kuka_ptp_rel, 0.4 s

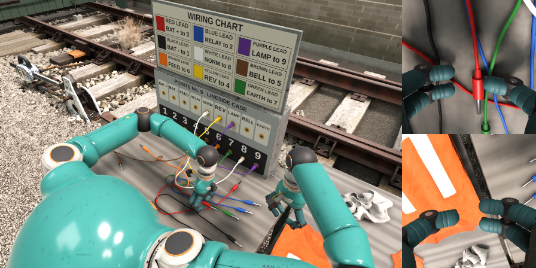R joints 109 102 -71 121 110 -93 -25, 398 -340 1003, 0 0 -100, 34 94 0, 21, tips 0 -19 130, 12 18 131, -12 19 130. L joints 107 29 -76 102 -89 88 93, 381 -57 858, -7 1 -100, 100 -5 -7, 29, tips 0 24 129, 12 -23 131, -12 -23 131. Torso joints 415. Base. Camera -148 -447 1705, 63 48 -62, 61 -79 1

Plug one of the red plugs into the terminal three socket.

R: PTP_REL {A1 -0.03, A2 -0.04, A3 -0.02, A4 -0.10, A5 -0.02, A6 0.00, A7 -0.07}
R: GRIP(20.5)
L: PTP_REL {A1 -0.45, A2 -0.46, A3 0.25, A4 -4.59, A5 1.45, A6 0.42, A7 -4.28}
L: GRIP(32.4)
